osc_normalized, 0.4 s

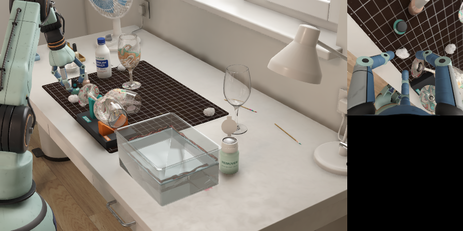R 324 525 76, 20 -1 -98, 50 -86 11, 54, tips 0 -35 146, 30 17 147, -31 18 146. Base. Camera -274 -1229 878, 45 77 -46, 86 -52 -3

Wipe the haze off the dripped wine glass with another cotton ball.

[-0.016, -0.015, -0.122, 0.011, 0.007, 0.000, 0.34, 0.000, 0.018, 0.000, -0.020, -0.016, -0.001, 0.018, -0.011, 0.000, 0.000, 0.000, 0.000]
